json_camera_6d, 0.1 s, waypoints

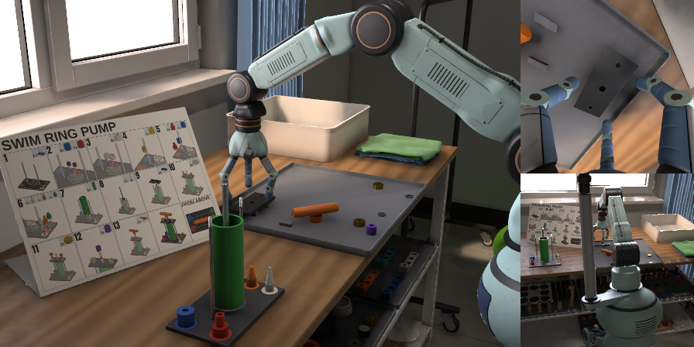R -28 40 1467, 0 95 32, -88 -15 45, 92, tips 0 -54 147, 47 27 147, -47 27 146. Base. Camera 565, 0 -95 -32
{"arm": {"position": [-0.028, 0.040, 1.467], "rotation": [-0.479, 0.280, -0.832, -0.878, -0.154, 0.454], "gripper": 0.092, "thumb": [0.000, -0.054, 0.147], "index": [0.047, 0.027, 0.147], "middle": [-0.047, 0.027, 0.146]}, "base": [0.000, 0.000, 0.000]}

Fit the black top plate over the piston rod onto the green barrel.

{"arm": {"position": [-0.028, 0.043, 1.468], "rotation": [-0.477, 0.282, -0.832, -0.879, -0.155, 0.451], "gripper": 0.092, "thumb": [0.000, -0.053, 0.147], "index": [0.047, 0.027, 0.147], "middle": [-0.047, 0.027, 0.147]}, "base": [0.000, 0.000, 0.000]}
